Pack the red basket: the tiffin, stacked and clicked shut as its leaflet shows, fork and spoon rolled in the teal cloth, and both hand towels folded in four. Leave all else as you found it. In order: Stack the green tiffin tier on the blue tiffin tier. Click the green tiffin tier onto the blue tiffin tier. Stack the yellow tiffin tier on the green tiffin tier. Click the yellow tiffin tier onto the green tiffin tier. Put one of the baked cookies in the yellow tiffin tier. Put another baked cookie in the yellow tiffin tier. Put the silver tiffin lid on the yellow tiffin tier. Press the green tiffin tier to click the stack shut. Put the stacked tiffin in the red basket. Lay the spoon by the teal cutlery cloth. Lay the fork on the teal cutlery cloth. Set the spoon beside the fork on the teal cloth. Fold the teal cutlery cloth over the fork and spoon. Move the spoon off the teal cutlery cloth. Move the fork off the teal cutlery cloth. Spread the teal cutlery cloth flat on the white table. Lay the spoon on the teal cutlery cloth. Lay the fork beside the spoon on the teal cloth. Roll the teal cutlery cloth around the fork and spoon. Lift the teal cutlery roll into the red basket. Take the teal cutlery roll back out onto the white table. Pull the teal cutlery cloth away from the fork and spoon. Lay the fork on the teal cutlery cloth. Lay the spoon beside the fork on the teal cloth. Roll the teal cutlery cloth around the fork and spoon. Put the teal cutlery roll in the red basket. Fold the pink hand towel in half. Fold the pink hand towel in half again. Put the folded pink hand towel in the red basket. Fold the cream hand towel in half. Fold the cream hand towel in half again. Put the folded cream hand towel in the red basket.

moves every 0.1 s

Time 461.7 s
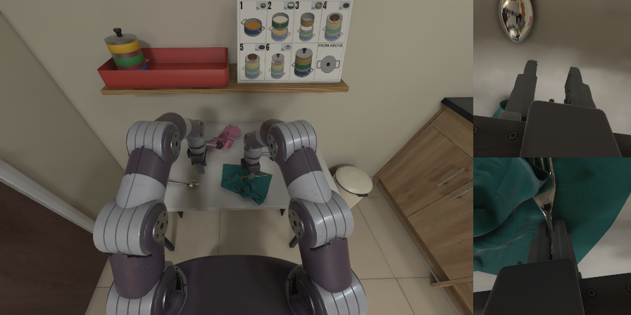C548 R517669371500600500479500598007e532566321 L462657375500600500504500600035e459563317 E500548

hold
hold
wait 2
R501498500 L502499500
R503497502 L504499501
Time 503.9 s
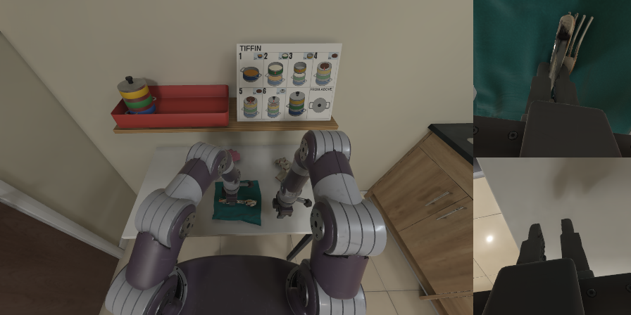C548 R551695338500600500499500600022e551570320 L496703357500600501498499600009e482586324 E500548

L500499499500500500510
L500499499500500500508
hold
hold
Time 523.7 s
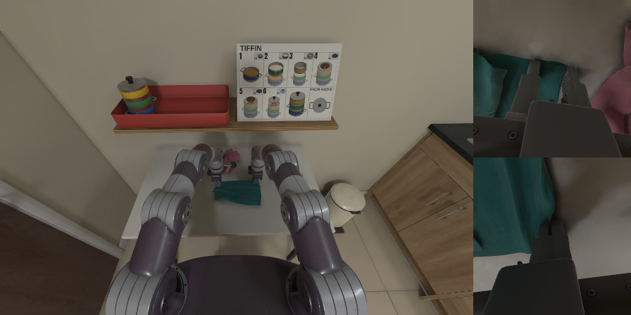C548 R527706389500600498498502600002e536606337 L476705388500600501499499600028e468603335 E500548

L500502499
hold
L500502499500500500492
L500502497
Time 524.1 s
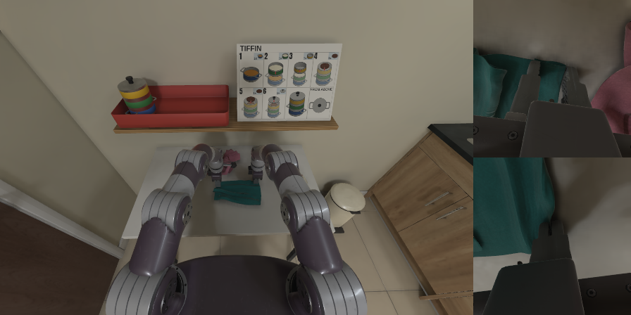C548 R526706389500600498498502600002e536606337 L476705388500600500499500600023e468604335 E500548

L500502496501500500490
L500502494
L500502493500500500493
L499502493499500500493
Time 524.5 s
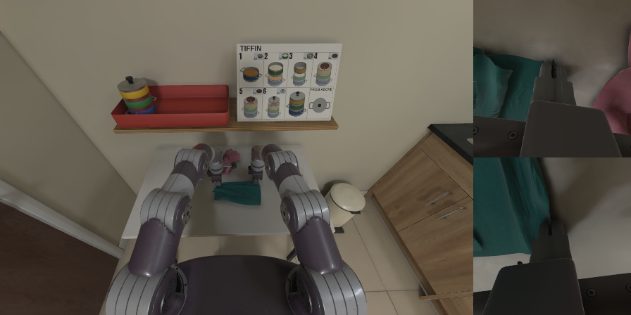C548 R526706389500600498498502600002e536606337 L476705387500600501499499600004e468602335 E500548

L499502493
L499502494500500500495
hold
hold
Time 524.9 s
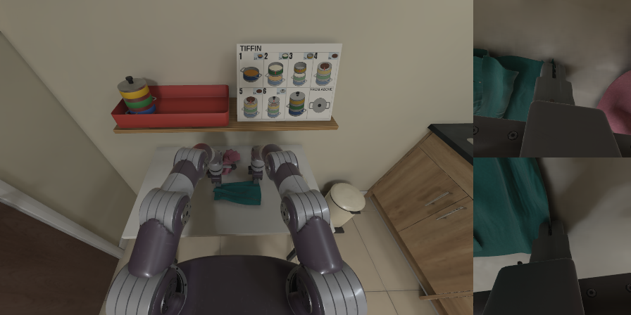C548 R526706389500600498498502600002e536606337 L476705385500600502499498600002e468601334 E500548

L499503498
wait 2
R501499498 L499500498499500501500
R501496498500501499500 L499497498
R501492499501501499500 L499493498
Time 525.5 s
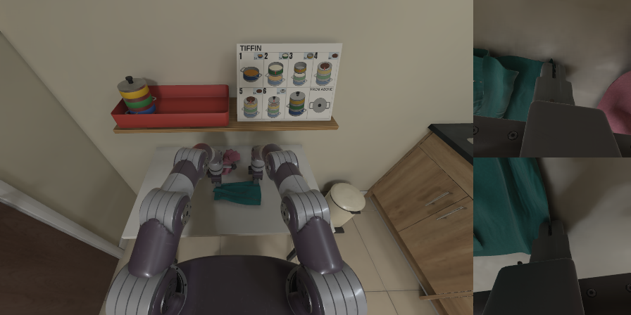C548 R527706389500600497498503600002e536605337 L476705385500600501499499600002e468600334 E500548

R500488498 L499489498499500500500
R500487498502500500500 L499487498
R500487498 L500488498499500500500
R500488497 L500489497
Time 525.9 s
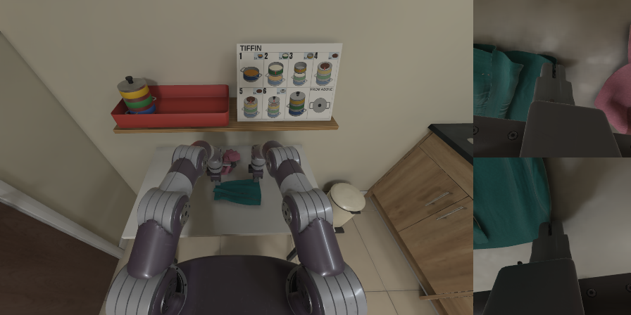C548 R527702389501600500499500600002e536600336 L476701384500600500499500600002e467597334 E500548

R500489496 L500490496
R500489495 L499490495
R499489493 L499490495
R499491493 L500492495
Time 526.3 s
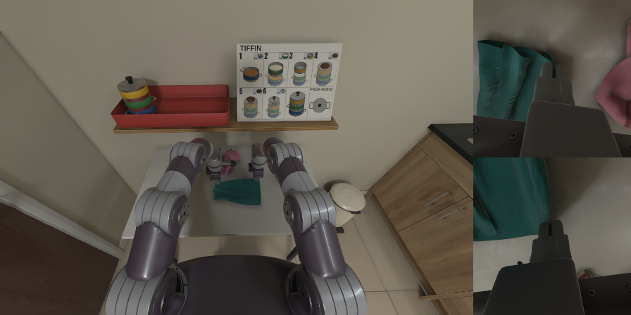C548 R527697387501600500499500600002e536595335 L476697383500600499499501600002e467593332 E500548

R500493495 L500494496
R500496497 L500497497
hold
hold
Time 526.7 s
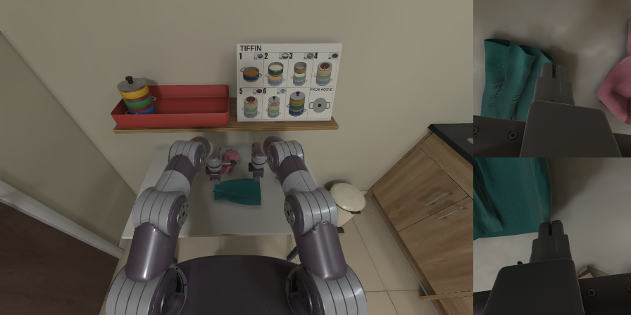C548 R526695386501600499499501600002e536592334 L476695382500600499499501600002e467591332 E500548

hold
hold
R500494497 L500497497
R500489494500501500500 L500494495
R499483490 L500491492500501500500
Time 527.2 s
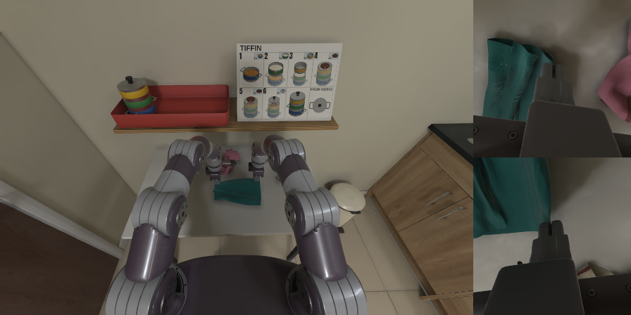C548 R526693385501600500499500600002e536590333 L476694381500600499499501600002e467590331 E500548

R499480486500502501500 L500490490
R499480484 L500490489500502500500
R499483482500502500500 L500491489
R498485482500502500500 L499493488500502500500
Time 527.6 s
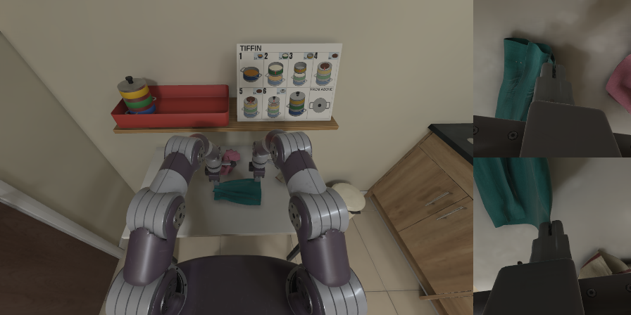C548 R526685378500600500502500600002e536580329 L476690377500600500501500600002e467584329 E500548

R498488480500503500500 L499494488500503500500
R498489479500504500500 L499495488500504500500
R497490477500504500500 L500496487500504500500
R497492476500504500500 L499496487500504500500
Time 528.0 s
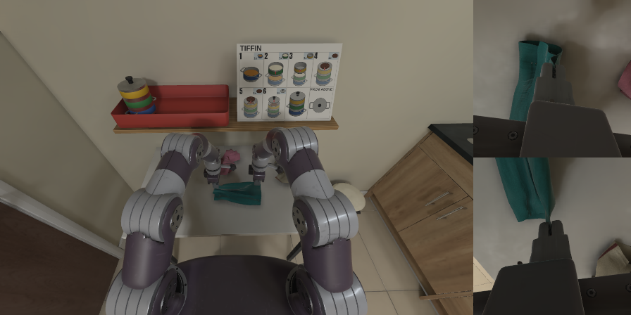C548 R525681369500600501507499600002e536572324 L476689372500600500507500600002e467580327 E500548

R497495475499504500500 L499497487500504500500
R497498476499505500500 L499499487500505500500
R497502476500505500500 L499501487500505500500
R497505477500505500500 L499503487500505500500
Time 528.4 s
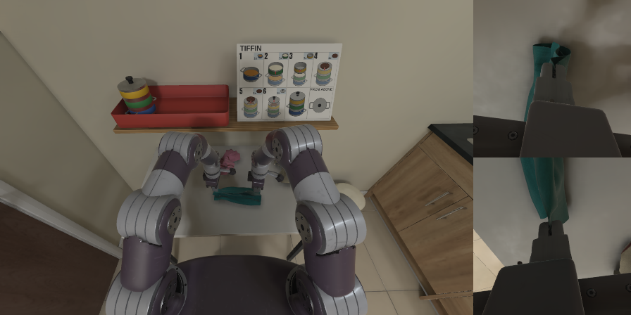C548 R524681359500600501514499599002e535568320 L475689367500600500513500599002e467577325 E500548

R497508477500505501500 L499505487500505500500
R497511478500505501500 L499507488500506500500
R497513479500505500500 L499508489500506500500
R497513481499505500500 L499508489500505500500
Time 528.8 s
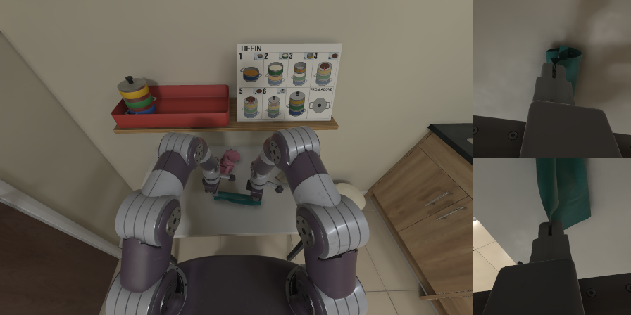C548 R523686351500600500522500598002e533568318 L475692362500600500521500598002e468578325 E500548

R498513482500504500500 L499507491500504500500
R498515483500504500500 L499508492500504500500
R498517485500504500500 L499509492500503500500
R498518487500503500500 L499509493500503500500
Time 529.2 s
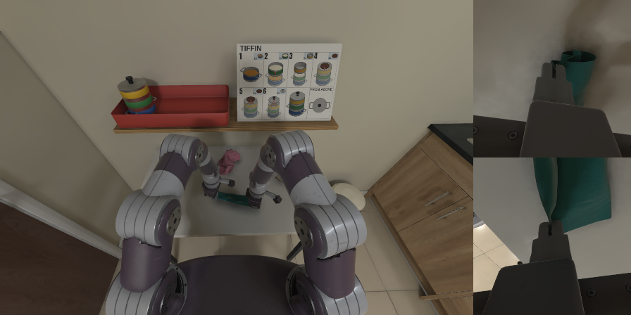C548 R522693345500600500527500596002e531571319 L474696359500600500526500597002e468579325 E500548

R499517489500503500500 L499509494500503500500
R499516490500503501500 L499508495500503500500
R499514492 L500507496
R499513494500501500500 L500506496500502500500
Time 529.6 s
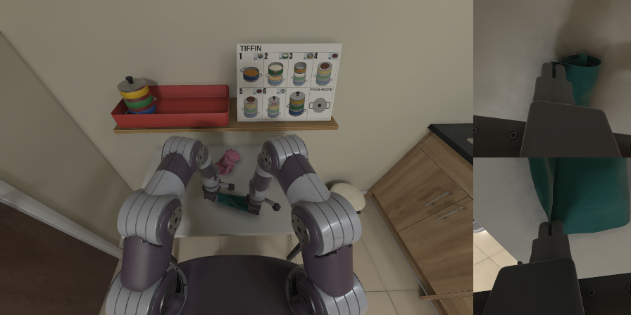C548 R522700341499600500530500595002e530576320 L474700358500600500529500596002e468581326 E500548

R499512496500501500500 L500506497
R500510496 L500505498
R500507498501501500500 L500503498
hold
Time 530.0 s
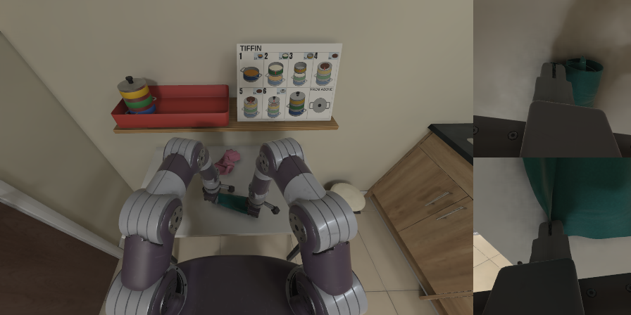C548 R522704340500600500531500595002e529580322 L474702357500600500531500595002e468583326 E500548

L500499499
hold
hold
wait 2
R500500499500500500514 L500499499500501500514
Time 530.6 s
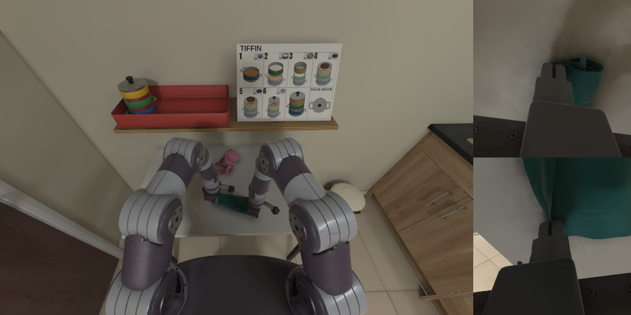C548 R522704340500600500531500595002e528580322 L474702357500600500531500595002e468583326 E500548

R500500499500500500507 L500498499500501500508
R500499499
R500497498500500500511 L500498498500500500518
R499495496 L500496495
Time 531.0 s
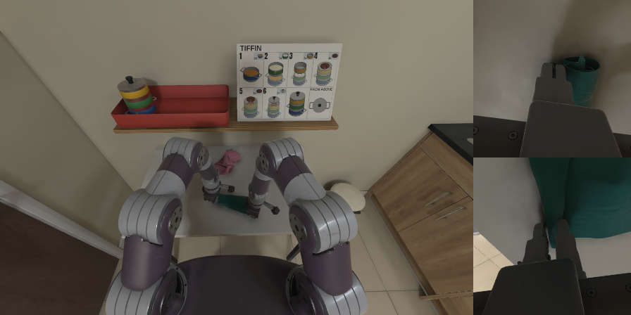C548 R522703340500600500531500595019e528579322 L474701357500600500531500595016e468583326 E500548

R498494493500500500511 L499494493500501500522
R498491491 L498491491
R499488492500500500512 L498488490500500500507
R504482497500499500500 L501483493500498500500
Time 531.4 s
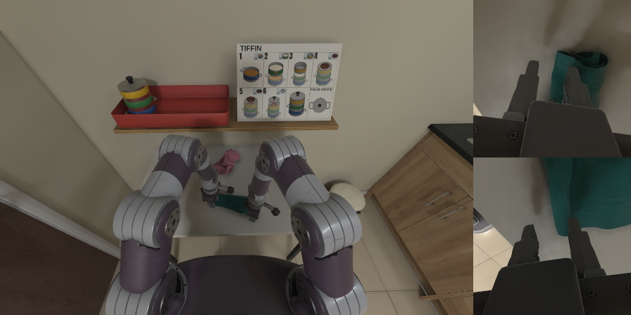C548 R521699337500600500531500595036e528576319 L474697353500600500531500595031e468579324 E500548

R508477504500497500511 L504477498500497500507
R512473511499497500500 L507473502500497500500
R514472515500497499515 L508472503500497500508
R513476515500497499500 L507475505500497500500
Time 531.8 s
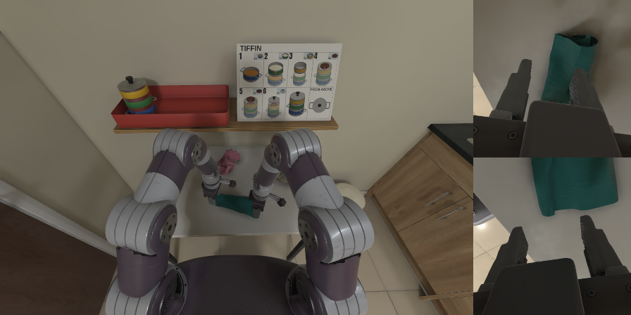C548 R526688342500600500527500596062e533568317 L476687354500600500527500596046e468571320 E500548

R510481515500496500508 L506480506500497500504
R506487513500497500500 L504487507500497500500
R504491510500498500500 L503492507500498500500
R502496505 L501496504
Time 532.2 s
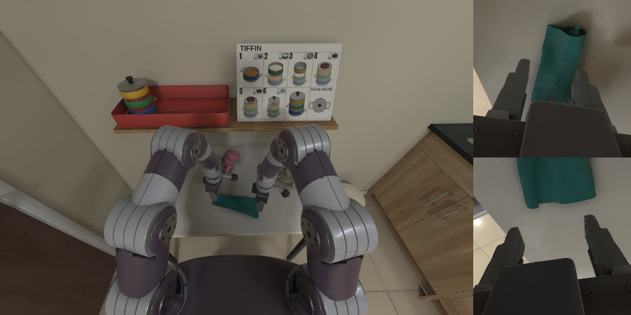C548 R529684347499600500523500597070e536565316 L478682357500600500524500597050e469568318 E500548

L500499501500499500500
hold
hold
R507498498500499499497 L506500500500500500503
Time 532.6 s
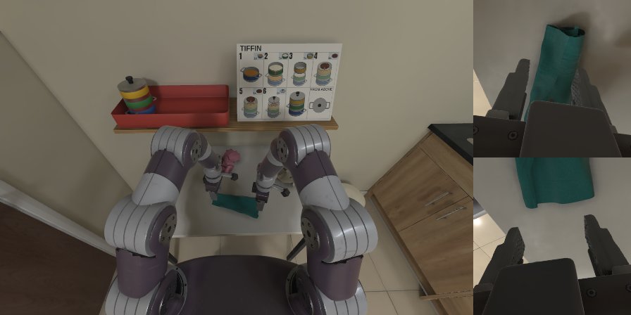C548 R529684347500600500523500597070e536565316 L478682358500600500523500597050e469568318 E500548

R515497498500498499494 L512502501500499500507
R525496498500497500500 L519504502500498500500
R532496498500496500495 L523506502500497500504
R536496497500495500500 L526508502500497500500
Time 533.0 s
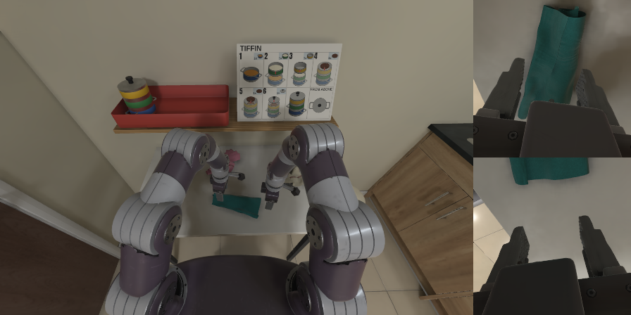C548 R538683347500600500519500598059e542563316 L485684359500600500520501598061e473571319 E500548

R536496496500495499494 L526509503501497500500
R537497496500495499500 L526512503501497499500
R538498496500495499494 L526514502500498499503
R538498495500494499500 L525516502500498500500
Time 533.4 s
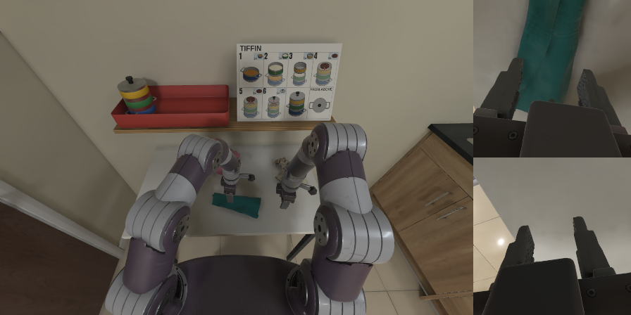C548 R555682346500600500511500599047e552562315 L497690360500600499516501599064e480577321 E500548

R535498495500494499496 L521517502
R529498495500494500500 L513518501501499499500
R523499496500494500497 L507519500
R516499497500495499500 L502519499
